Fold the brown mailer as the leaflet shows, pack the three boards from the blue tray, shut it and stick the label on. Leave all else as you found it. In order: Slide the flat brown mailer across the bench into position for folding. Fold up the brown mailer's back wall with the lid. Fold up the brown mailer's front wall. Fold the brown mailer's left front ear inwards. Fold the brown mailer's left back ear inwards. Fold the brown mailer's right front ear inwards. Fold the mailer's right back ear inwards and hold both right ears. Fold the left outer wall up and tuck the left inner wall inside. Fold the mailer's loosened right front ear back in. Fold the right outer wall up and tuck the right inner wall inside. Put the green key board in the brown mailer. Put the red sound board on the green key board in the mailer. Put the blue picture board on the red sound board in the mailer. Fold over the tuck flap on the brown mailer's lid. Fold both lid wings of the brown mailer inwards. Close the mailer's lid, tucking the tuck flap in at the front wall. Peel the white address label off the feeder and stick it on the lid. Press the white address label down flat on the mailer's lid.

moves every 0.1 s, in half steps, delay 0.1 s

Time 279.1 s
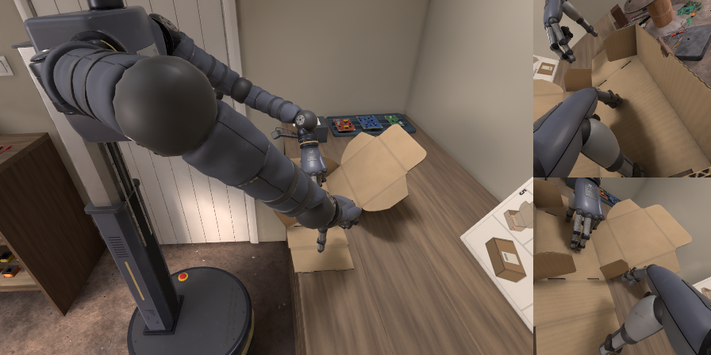C534 R532627379508598519561480577096t515488623i524606624m507606625r490540566l479539560e475527318 L524644442502600496491504600096t515514622i524394624m506393625r490460566l479461560e470585524

R505476471549520528500e476516477
R509480487555524531500e475538476
R511492510555524534500e479562482 Le495512492
R514498526555524534500e485572491
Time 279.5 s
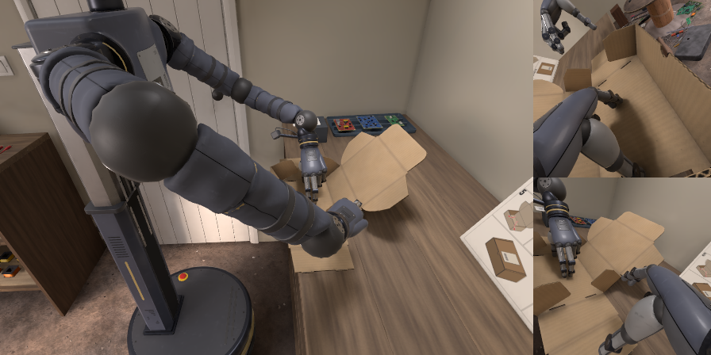C534 R531621378492583556578470555096t515488623i524606624m507606625r490540566l479539560e469535313 L524644442502600497491503600096t515514621i524394624m506393625r490460566l479461560e471585524

R514502534556524533500e483578496
R514504536556524533500e485576502 Lt499493502
R514504536555524534500e495566510
R513504539555524531500e502560518 Lm498499502
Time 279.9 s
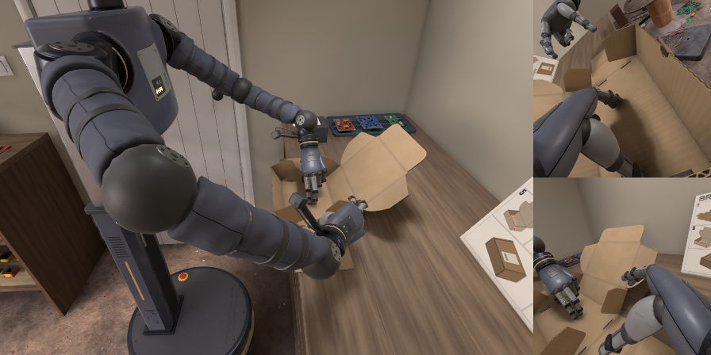C534 R532620386488554583591473531096t515488623i524606624m507606625r490540566l479539560e467547313 L524644442502600497491504600096t515515621i524394624m506394625r490460566l479461560e470585523

R512506542555524531500
R513508546552524531500
R510512550545520526500
R513518554527512516500
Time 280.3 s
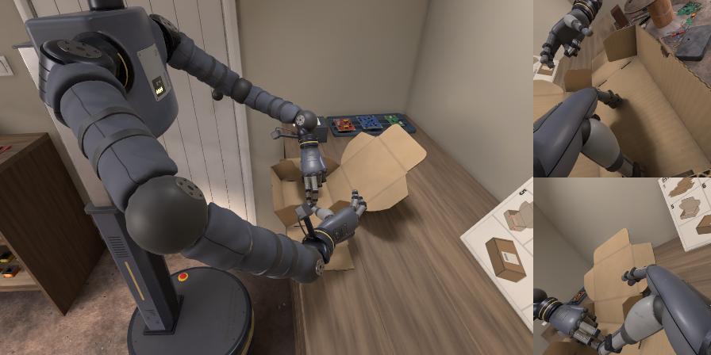C534 R534619397496515599599487506096t515488623i524606624m507606625r490540566l479539560e467560317 L524644442502600496491504600096t515515622i524394624m506394625r490460566l479461560e470585524

R514522548510504508500
R511516529 Lt499493501m497498501
hold
hold
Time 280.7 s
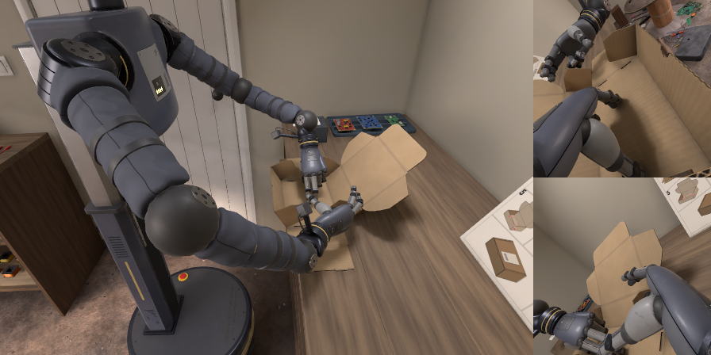C534 R535621405499507600600492502096t515488623i524606624m507606625r490540566l479539560e469567323 L524644442502600497491504600096t515514622i524394624m506393625r490460566l479461560e470585524

Lt499493502m497498502
hold
hold
hold
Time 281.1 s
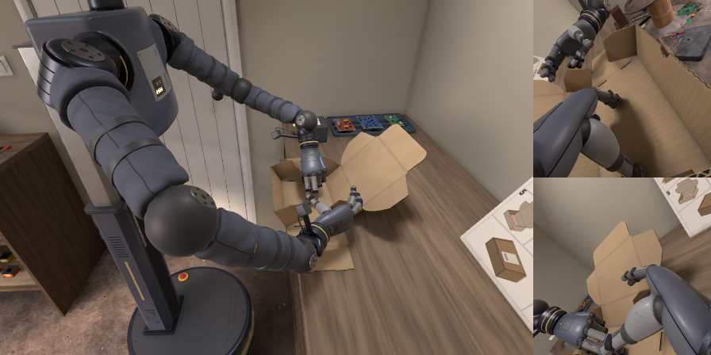C534 R535621405499507600600492502096t515488623i524606624m507606625r490540566l479539560e469567322 L524644442502600496491504600096t515515622i524394624m506394626r490460566l479461560e470585524

R509504499
Lt498493501
hold
hold
Lt499493502
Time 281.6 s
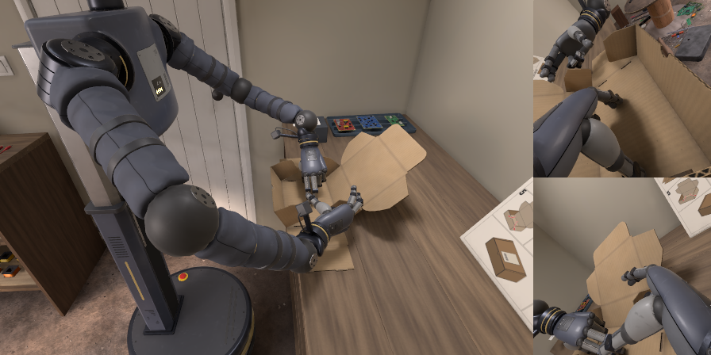C534 R535621405499507600600492502096t515488623i524606624m507606625r490540566l479539560e469567323 L524644442502600496491504600096t515514622i524394624m506393626r490460566l479461560e470585524

hold
Lm497498501
hold
Lm497497500
Lt498493501
Lm498496500
hold
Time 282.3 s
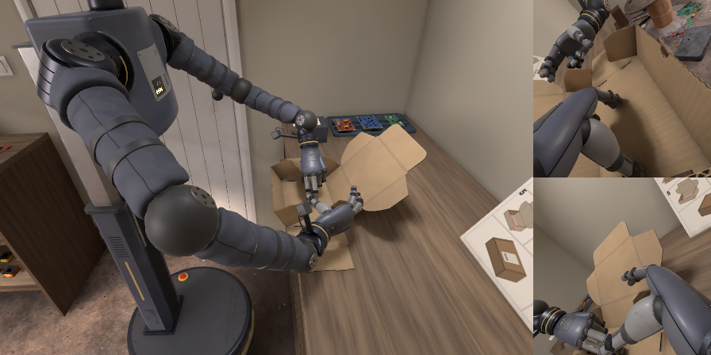C534 R535621405499507600600492502096t515488623i524606624m507606625r490540566l479539560e469567323 L524644442502600497491504600096t515514622i524394624m506394625r490460566l479461560e470585524

Lt499493501
hold
Lm497498501
hold
hold
Lt498493502m497499502
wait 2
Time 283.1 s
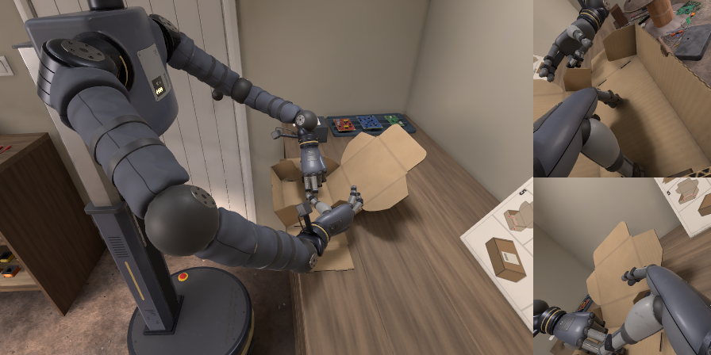C534 R535621405499507600600492502096t515488623i524606624m507606625r490540566l479539560e469567323 L524644442502600496491504600096t515515621i524394624m506394625r490460566l479461560e470585524

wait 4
Lt499493501
Lm497497501
hold
Lt499493501
hold
